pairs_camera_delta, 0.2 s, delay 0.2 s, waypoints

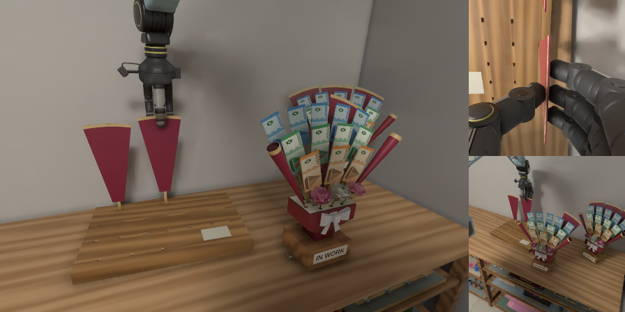R -227 -115 780, -6 90 42, -29 -42 86, 0, tips 0 -13 177, 30 9 178, 0 10 179, -30 10 178. Base. Camera 490, 3 -94 -33

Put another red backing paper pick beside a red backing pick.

position x=+0 y=-26 z=-9 thumb thumb_x=+0 thumb_y=+18 thumb_z=-8 index index_x=+0 index_y=-7 index_z=-3 middle middle_x=+0 middle_y=-10 middle_z=-4 ring ring_x=+0 ring_y=-7 ring_z=-3 | base forward=+0 left=+0 turn_left=+0.0
